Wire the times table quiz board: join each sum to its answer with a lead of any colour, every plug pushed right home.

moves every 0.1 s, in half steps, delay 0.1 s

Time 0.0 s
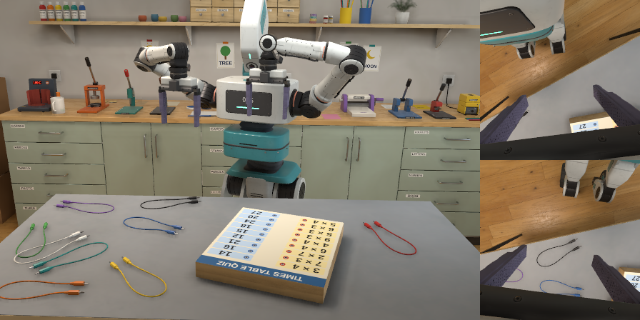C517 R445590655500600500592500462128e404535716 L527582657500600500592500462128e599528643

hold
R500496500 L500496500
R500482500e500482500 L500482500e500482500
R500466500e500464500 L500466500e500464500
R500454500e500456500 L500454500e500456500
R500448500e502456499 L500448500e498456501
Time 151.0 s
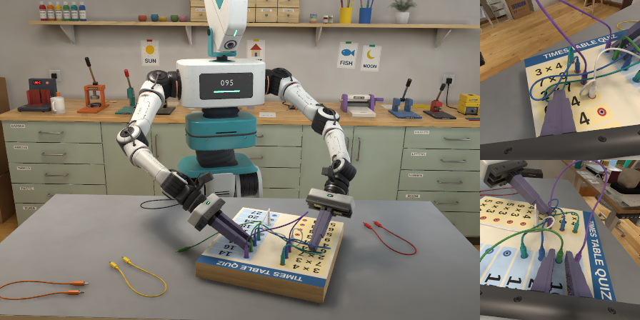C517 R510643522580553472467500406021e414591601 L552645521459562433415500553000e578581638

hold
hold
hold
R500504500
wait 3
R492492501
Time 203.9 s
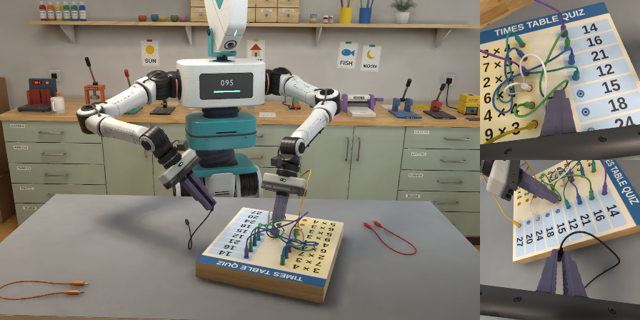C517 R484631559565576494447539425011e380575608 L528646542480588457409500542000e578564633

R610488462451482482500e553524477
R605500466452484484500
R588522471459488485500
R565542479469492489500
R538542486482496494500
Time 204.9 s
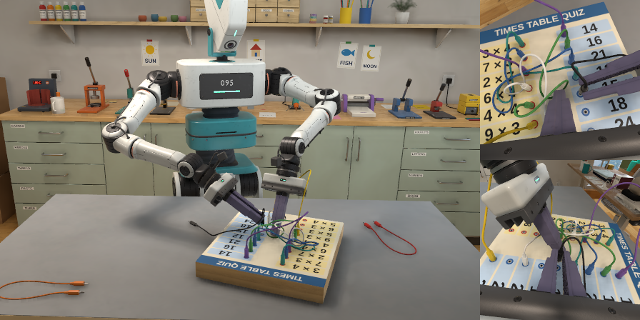C517 R519636547580553472467500406011e400588602 L528646542480588457409500542000e578564633

hold
hold
R500506500
R500510500
R501514502
R501518502
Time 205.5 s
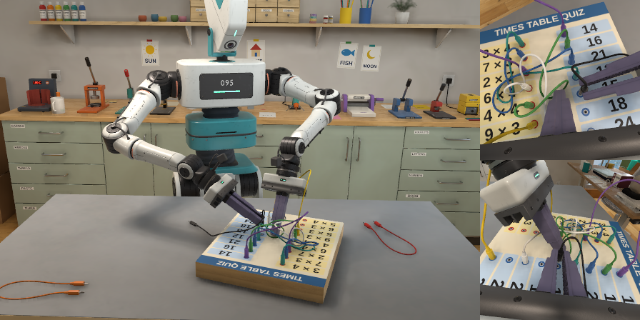C517 R519638547580553472467500406011e401589603 L528646542480588457409500542000e578564633

R500520500
R499518498
R500516500
R500516500
hold
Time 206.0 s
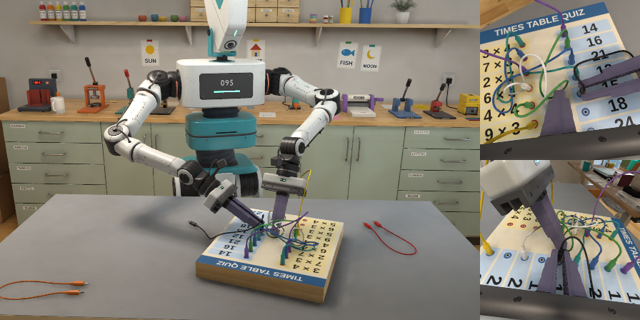C517 R519642547580553472467500406011e401591604 L528646542480588456409500542000e578564633

hold
R500508500
hold
R498510501
R498518501
R496528502
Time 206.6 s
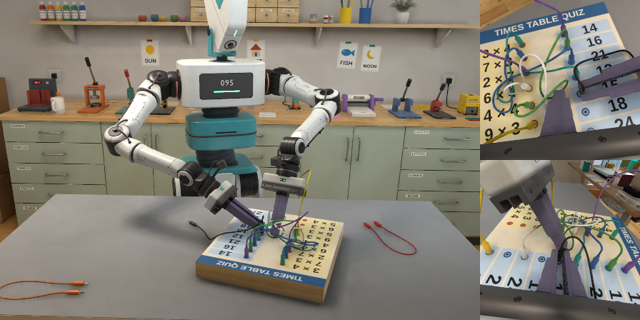C517 R519643547580552472467500406011e402592604 L528646542480588456409500542000e578564633

R496536502 L499502498
R494542502
R494538502
hold
hold
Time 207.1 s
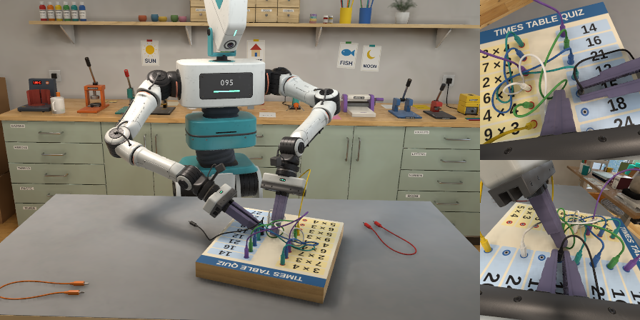C517 R519644547582550471467500406011e402593605 L528646543480588456409500542000e578564633

R494528502
R496518502
R498508501
R498500501
R498498501
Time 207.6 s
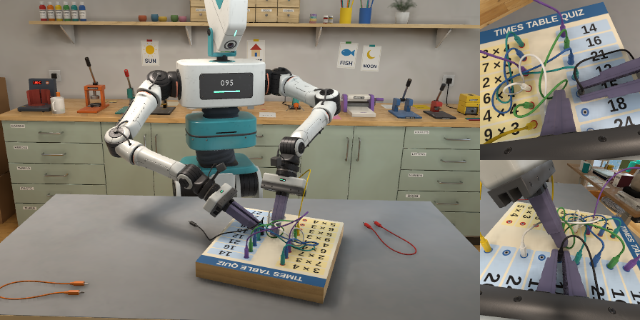C517 R519644547581552471467500406011e402593604 L528646542480588457409500542000e578564633

hold
hold
R500498500500500500510
hold
hold
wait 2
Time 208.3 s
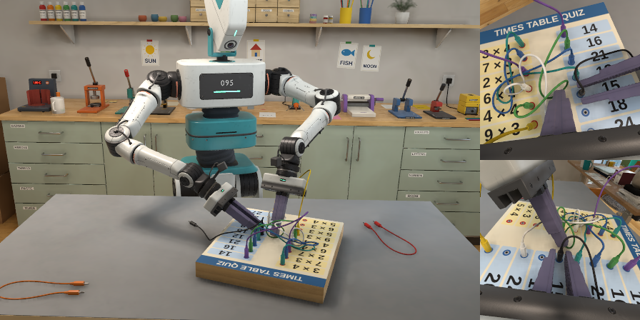C517 R519644547580553472467500406021e402592604 L528646542480588457409500542000e578564633

hold
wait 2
R493492503 L498494505
R483484505 L496482511
R472468510 L495460513
R461454517502500504507 L493444518
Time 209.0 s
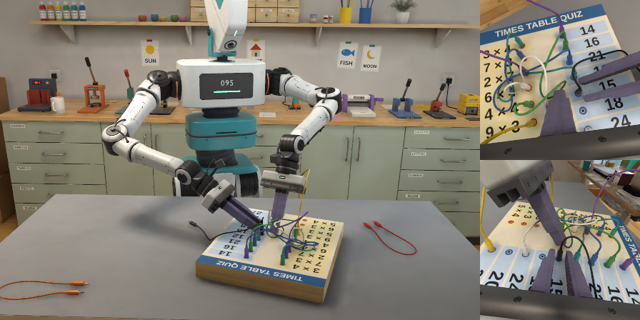C517 R516641548580553472467500406021e400591604 L528643544480588457409500542000e579563634

R460440519508500509500e458450494 L493424520
R463432520519502518500e474440485 L497410519
R466436523528504529500 L499398518
R464446528534506540500 L508374514
R457468538537508545500 L513354520
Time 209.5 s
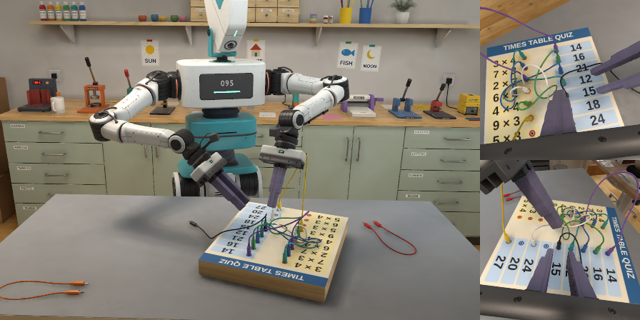C517 R506625553568570480463509408028e391578602 L526623548477587457409497542000e585552637

R451496543538510549500 L520354522501496491528e509420520
R445522545537510550500 L540378518502488488500e507426521
R444534546535510550500 L568412517504480485500e507440521
R443542544533512551500 L594470516508470488500
R442542542533514551500 L616496507504462489500
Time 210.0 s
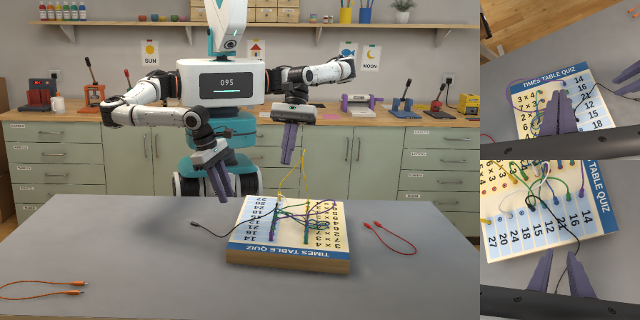C517 R490629566524597507445519419028e406565594 L541593554487588453404501528023e593536646

R441542545531514552500 L624510505501460491500
R441540545529512553500 L621520509498458494500
R441542545526512554500 L616540507494458496500
R442542547525512553500 L611556505491458495500
R441540545520508546500e546516502 L607566506489458496500e524522525
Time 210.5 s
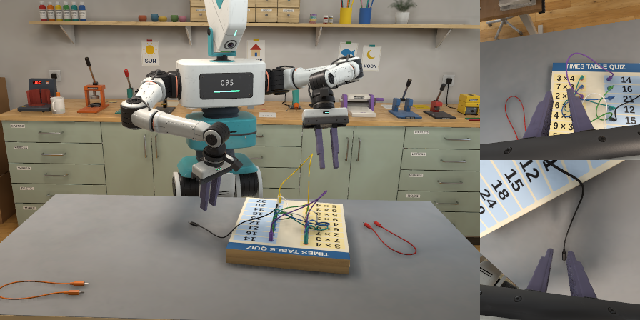C517 R473640579478592533428508431028e423568592 L574601555511586450401506489028e602538655

R444538542515506535500e524506501 L605570505488460497500e522528521
R457528532509504520500e503504501 L597572504486464497500e518534516
R474518520 L590576501486466497500
R487510510501500502500 L576578495488472497500
L565580489490478498500
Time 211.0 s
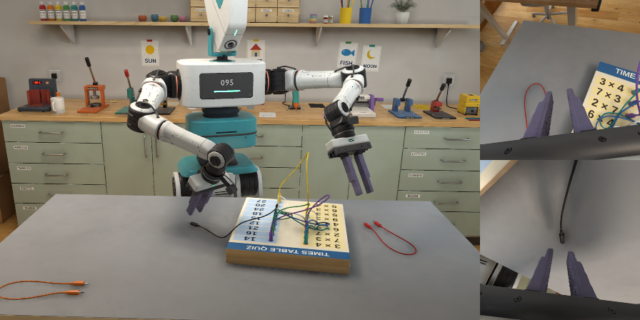C517 R463647586464584541425500434028e424569592 L599622555530579446410504456028e606548658

L556582484491484499500
L552582484491486499500
L548580484491486499500e484542478
L543572484493488499500
L534554488495490498500
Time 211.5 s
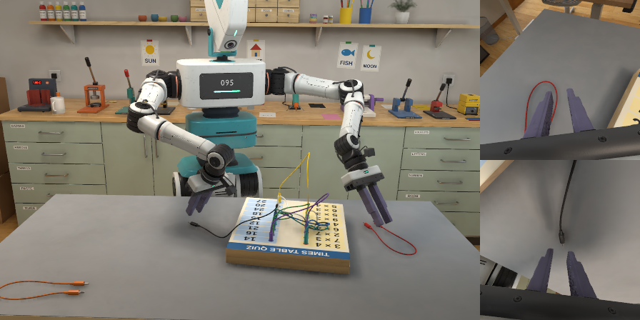C517 R464647586464584541425500434028e424569592 L613642551537575445417501444028e603558655

L521534493495494498500
L509516496
hold
hold
hold
R502514499500482500500
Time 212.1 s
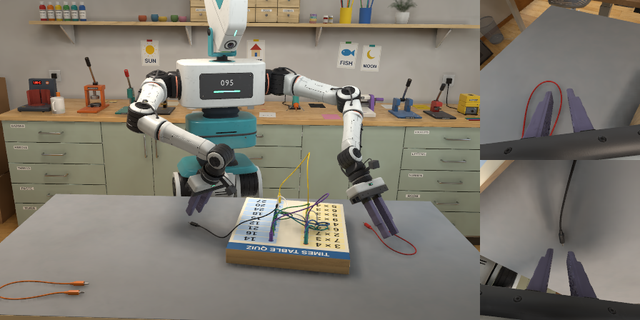C517 R463647586464584541425500434028e424569592 L617649550540573445419500441028e601564652

R503530497500466500500
R505542496498468501500
R503544497498478501500
R502538499500488500500
R500526500500496500473
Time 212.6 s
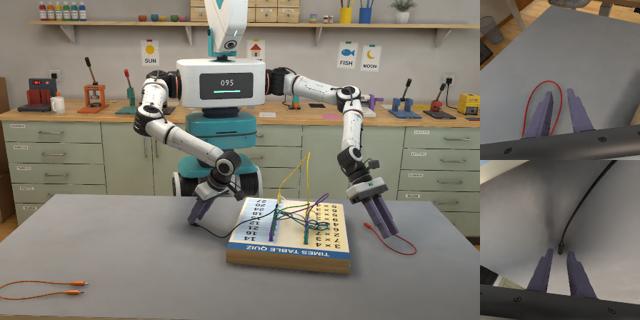C517 R464656586455584532442500418028e431574593 L617649550540573445419500441028e601564652

R499514498
hold
R500506500
hold
hold
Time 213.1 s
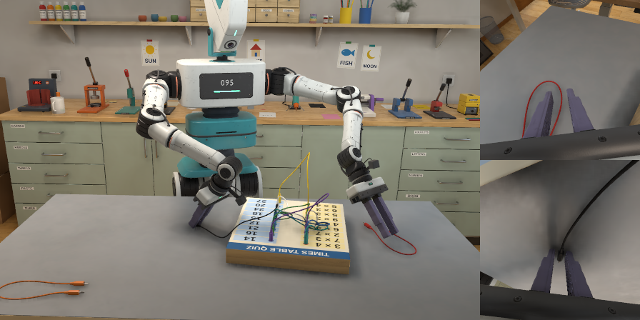C517 R465658586455584531443500418011e431574593 L617648550540573445419500441028e601564652

hold
hold
L496494517503502501540
L493488540505508502540
L490478572507514501540
L485470596512520502540e554460590
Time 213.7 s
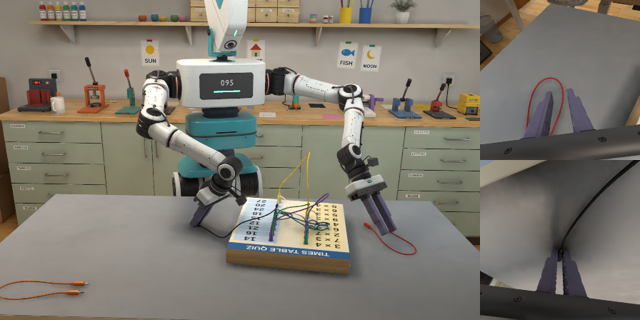C517 R465658586455584531443500418011e431574593 L616647554538574445418501443028e604562656

Re498504501 L480468611514526503533e550458601
L474474616515528504500e544468612
Re498504501 L464484618515532504500e531480613
L455492617515534504500e520490611
L449500613513536505500e510502609
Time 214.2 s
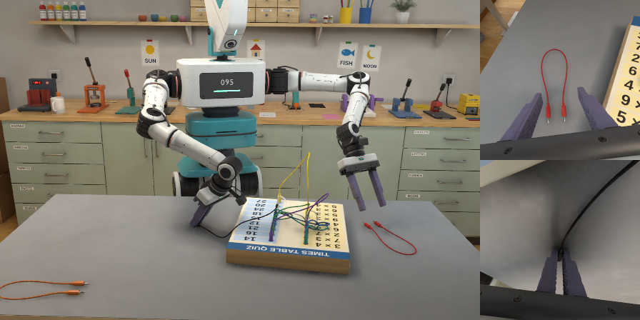C517 R465658586455584531443500418011e431575593 L610640584524581447406504465069e617554684

L443506605512536503500
L435516587511534504500
L427526568509530505500
L421536549506526504500
L417540536503524503500
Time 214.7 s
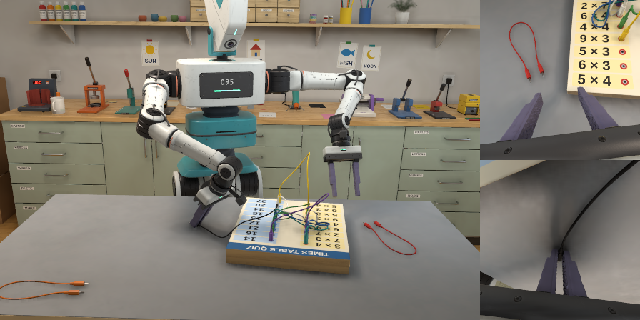C517 R465658586455584531443500418011e431574594 L591643612503587451400503499069e618556708

L418540522502522504500
L429538513503518503500
L450532495503512503500e501518461
L468524477501508502500
L483514466
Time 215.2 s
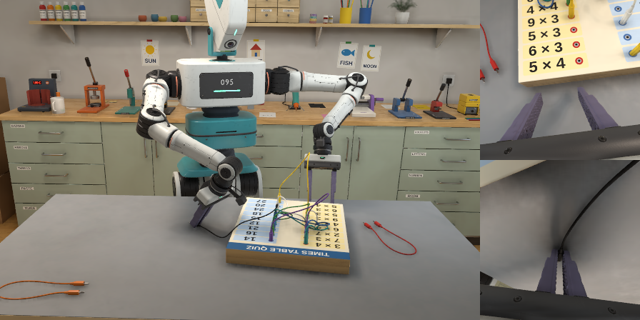C517 R465658586455584531443500418011e431575593 L574653616493588453401501515069e618558701

L492506462500502500500
L494502461501504502500
L493498444496508502500
L489490429494510501500
R497506499 L486486417491510499500
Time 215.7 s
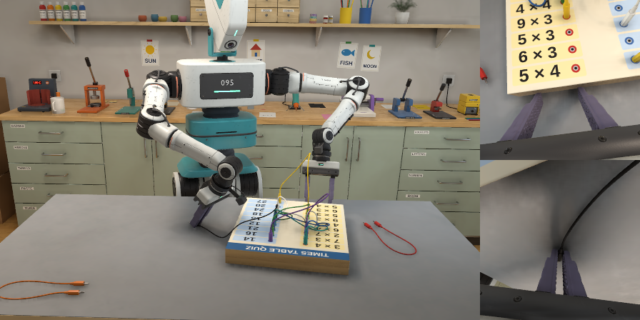C517 R465658586455584531443499418011e431575593 L571656610491589456402499518069e617560691

L486486412489510500500e487496440
L487486414490508502500e486494441
L485484415490506502500
R497506499 L487484414488506503500
L485484415488504503500
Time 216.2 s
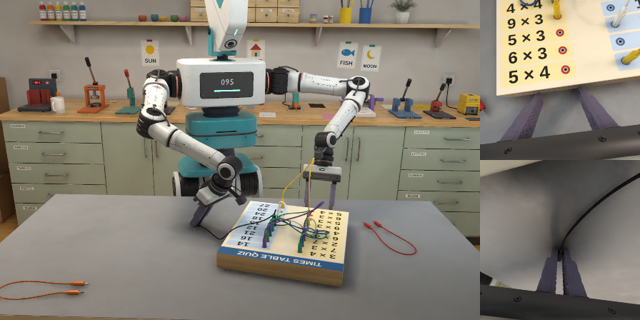C517 R464658586455584531443500418011e431575593 L569657595487590458404499528069e614558676

L485486419488504503500
L484484418486504504500
L486484421488502503500
L484482428486500504500
L487482440486498504500
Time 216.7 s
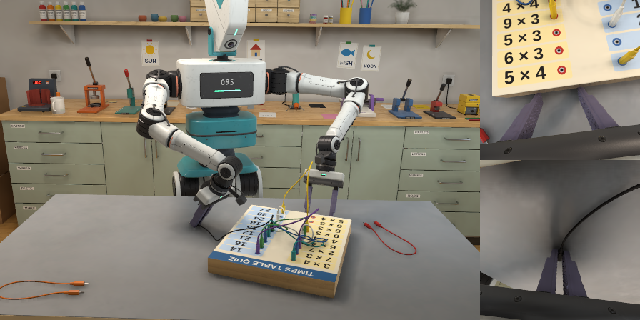C517 R464658586455584531443500418011e431575593 L567657585485591460406499533069e611558667

hold
L490486461486496504500
hold
hold
hold
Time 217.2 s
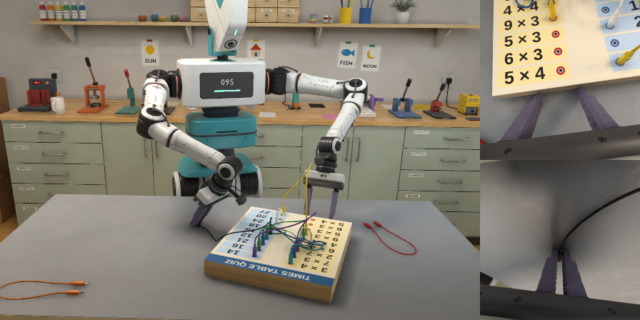C517 R464658586455584531443500418011e431575593 L566656581484590458406499535069e610559665

hold
hold
L496492480
hold
R503496497499500498500 L498490486e498496496
R511480495498500494500 L501488493
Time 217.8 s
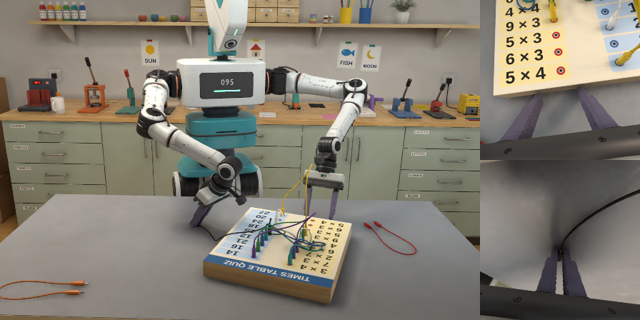C517 R464658586455584531443500418011e431575593 L566656580484589457406500534069e610559665

R528454490494500485500 L510484509
R548432486492498475500 L522480525496492500460
R568424482488496466500 L547472534499486498460
R584428477484496459500 L568458525499478498460
R593434473481496456500 L582454508498470496500
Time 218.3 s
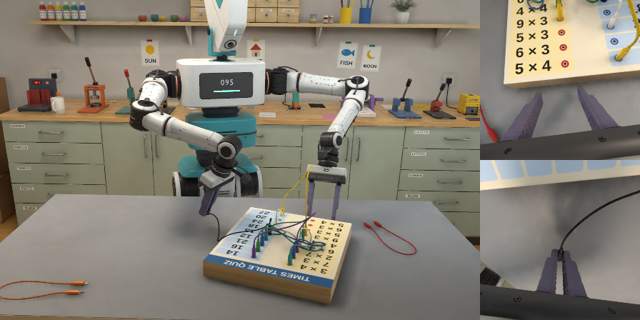C517 R477643582474594522445505416011e424564591 L574649585488588454404501527059e614556677

R597438472480494454500e488484497 L588458488498460494480e508482523
R598440471480494454500e486476497 L591466468495452493500
R598440469480496454500 L591478452491448495500
R598440471478494455500 L582492443487446495500
R598442471477494456500 L575500435485448496500
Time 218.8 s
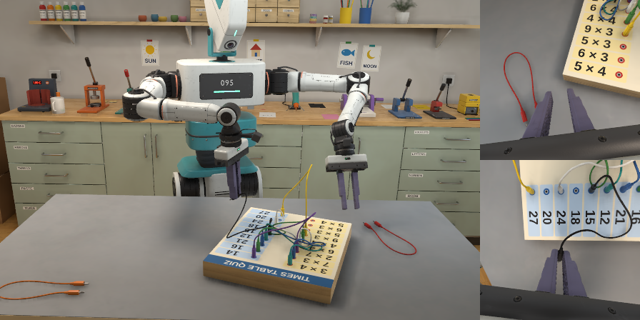C517 R504626573516599503453510412011e421559591 L598640577512585449401505485028e614555676

R601452466477496456500 L563510429485456496500e476516439
R604464464477496456500 L551520426485464496500e469522433
R606482463476494454500 L541528424483470496500e465532433
R608498462476494454500 L536532426483472496500
R600526464475496456500 L529528440488478497500
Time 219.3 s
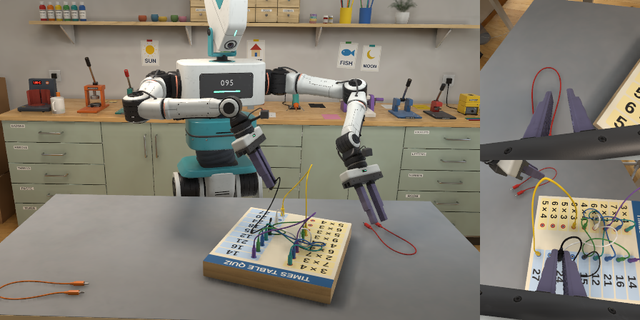C517 R533616564555582484462507408011e423565591 L613645558534577446414502449028e605562658

R586550467473498457500 L519518457491486499500
R568572475477498462500 L509510476494494501500
R549582483483498470500 L503504492497498499500
R533572490488500483500
R517552495495500493500 L498500501
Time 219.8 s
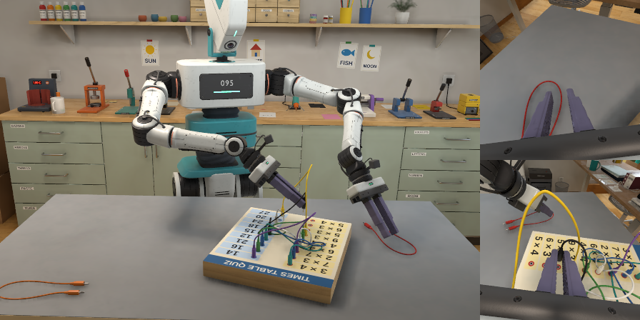C517 R552631557578555472465501406011e428585597 L617648550540573445420500441028e601566653

R507530497499500498500 L498500501
hold
R500504500
hold
hold
R499504498
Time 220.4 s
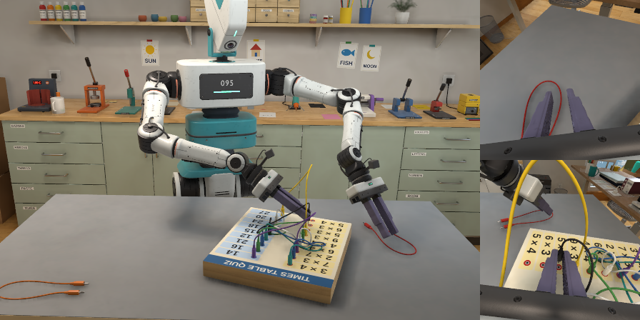C517 R554636556579553471465500406011e430587598 L616648550540573445419500441028e601566653

R499508498
R499514498
R501516497
R501518497
R499518498
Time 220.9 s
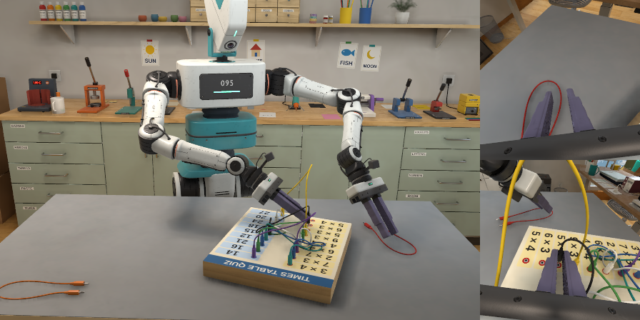C517 R554639555579553471465500406011e431588598 L616648550540573445419500441028e601566653

R500518500
R501516502e503502503
R500514500e503500501
Re503500501
R498512501
